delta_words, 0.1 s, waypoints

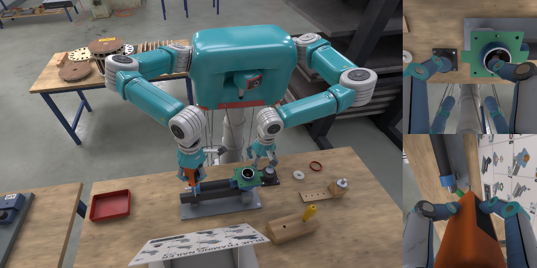R -55 577 376, -2 100 0, -71 -1 -70, 35, tips 0 -24 122, 24 0 122, 0 25 122, -24 0 122. L 197 702 502, 1 100 0, -60 1 -80, 65, tips 0 39 123, 39 0 123, 0 -39 123, -39 0 123. Base. Camera 962, -4 73 68, 100 5 0

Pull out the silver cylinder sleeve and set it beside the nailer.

R left 1 up 2 tipaway 0 close 14t500530481i458500466m501457464r542500468 L left 40 down 20 near 10 tipaway 0 open 1t500500500i500500500m500499500r500500500
